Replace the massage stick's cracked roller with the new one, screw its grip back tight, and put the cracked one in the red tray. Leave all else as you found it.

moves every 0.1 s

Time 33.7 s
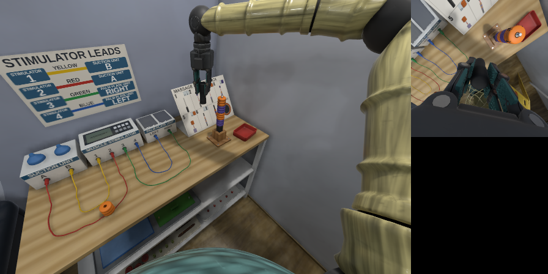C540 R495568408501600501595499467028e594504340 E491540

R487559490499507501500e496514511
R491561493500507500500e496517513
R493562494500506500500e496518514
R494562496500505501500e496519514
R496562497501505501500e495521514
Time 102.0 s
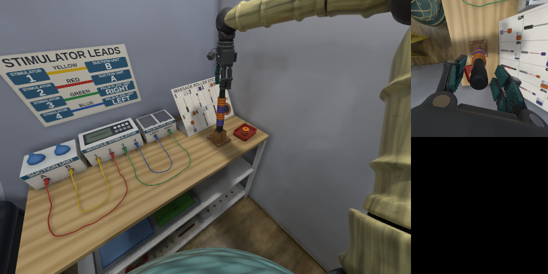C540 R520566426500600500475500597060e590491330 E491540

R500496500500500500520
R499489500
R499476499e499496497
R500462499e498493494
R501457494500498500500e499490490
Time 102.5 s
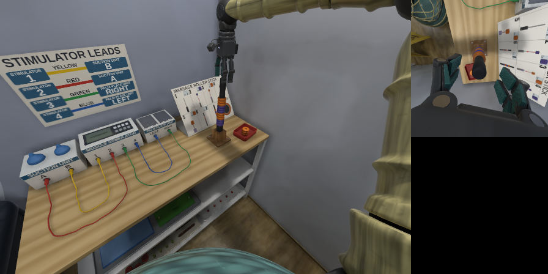C540 R520556426500600500476500597080e590489328 E491540

R500461485500494500500e504489486
R501471474500489500500e513489483
R503483465500484500500e522492480
R504492466499485500500e522495483
R503498476499490500500e515498489
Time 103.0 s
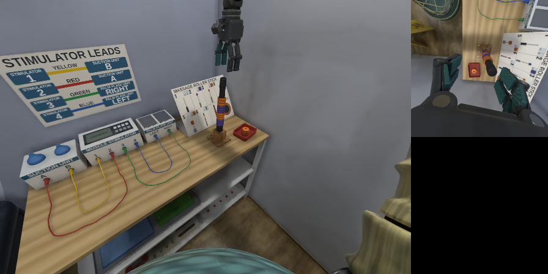C540 R521542412500600501456499590080e597484319 E491540

R500501488499494500500e508500495
R499501496e503501499
hold
hold
hold
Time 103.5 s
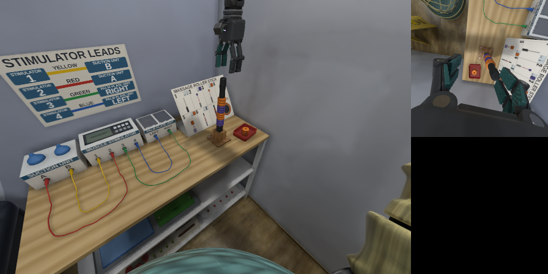C540 R521543409500600500451500587080e600484318 E491540

hold
hold
hold
hold
hold
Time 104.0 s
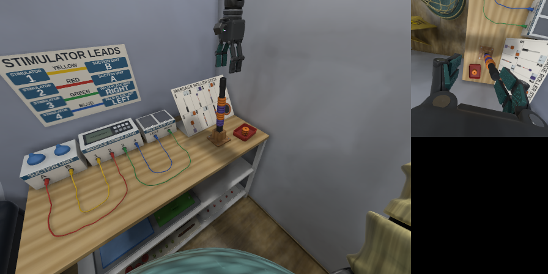C540 R521543409500600500451500587080e600484318 E491540

hold
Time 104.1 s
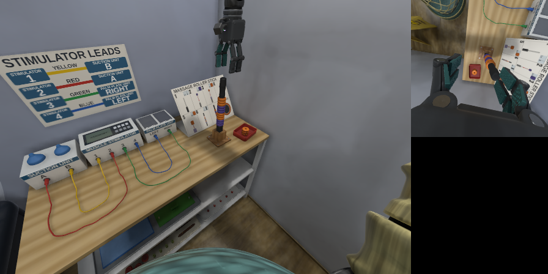C540 R521543409500600500451500587080e600484318 E491540

hold
hold
hold
hold
hold
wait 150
done
